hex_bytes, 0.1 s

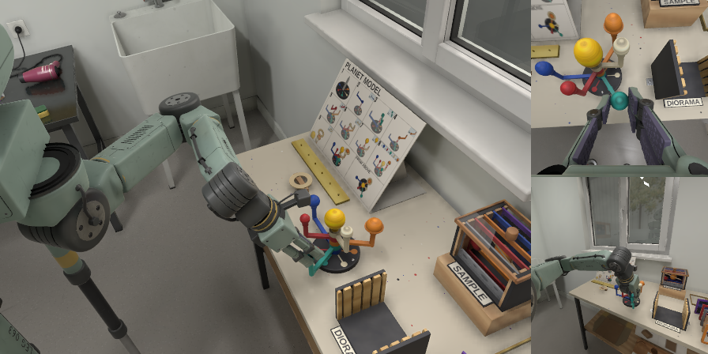R 5 688 548, 48 87 16, 30 1 -96, 28. Base. Camera 801, -8 66 74, 99 11 0

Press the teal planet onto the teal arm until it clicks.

7F280580E80080A802D80800800800
